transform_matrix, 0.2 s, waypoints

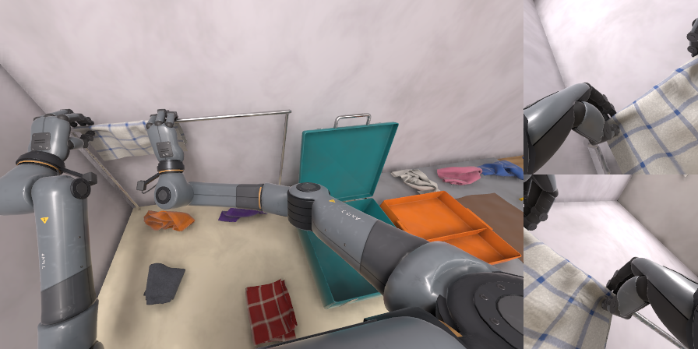R 642 181 431, 100 0 3, -3 0 100, 7, tips 17 33 124, 24 57 124, 6 57 124, -13 56 122. L 635 384 431, 91 1 -42, -42 0 -91, 11, tips 17 -34 123, 25 -61 125, 6 -62 125, -14 -61 121. Base. Head -10 45. Camera 131 -14 682, 70 -12 -71, -17 -98 0
right matrix: -0.004 -0.034 0.999 0.642 1.000 -0.003 0.004 0.181 0.003 0.999 0.034 0.431; gripper: 0.007; thumb: 0.017 0.033 0.124; index: 0.024 0.057 0.124; middle: 0.006 0.057 0.124; ring: -0.013 0.056 0.122
left matrix: 0.010 -0.417 0.909 0.635 -1.000 -0.002 0.010 0.384 -0.002 -0.909 -0.417 0.431; gripper: 0.011; thumb: 0.017 -0.034 0.123; index: 0.025 -0.061 0.125; middle: 0.006 -0.062 0.125; ring: -0.014 -0.061 0.121
base: 0.000 0.000 0.000
head: -0.174 0.786

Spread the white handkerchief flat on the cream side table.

right matrix: -0.003 -0.035 0.999 0.639 1.000 -0.005 0.003 0.181 0.005 0.999 0.035 0.432; gripper: 0.000; thumb: 0.018 0.044 0.120; index: 0.024 0.054 0.123; middle: 0.006 0.055 0.124; ring: -0.013 0.053 0.120
left matrix: 0.011 -0.417 0.909 0.632 -1.000 -0.004 0.010 0.384 -0.001 -0.909 -0.417 0.431; gripper: 0.000; thumb: 0.018 -0.041 0.121; index: 0.024 -0.055 0.123; middle: 0.006 -0.059 0.123; ring: -0.014 -0.059 0.121
